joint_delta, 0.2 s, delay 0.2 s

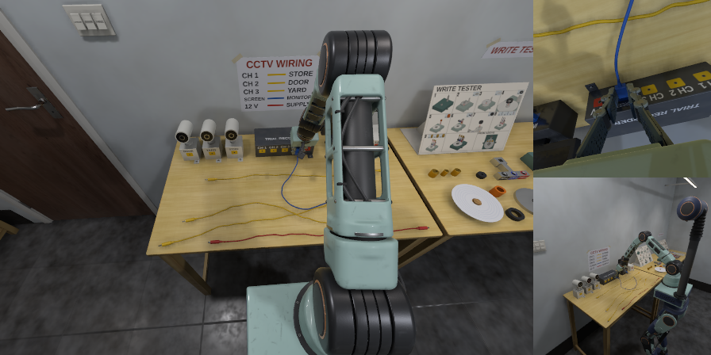R joints 5 51 -2 95 22 9 -25, 674 -56 58, 43 -1 -90, 1 100 0, 20. Torso joints 409. Base. Camera -5 130 738, 62 -4 -79, -7 -100 0

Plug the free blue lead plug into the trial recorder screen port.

R511499511503500497495513
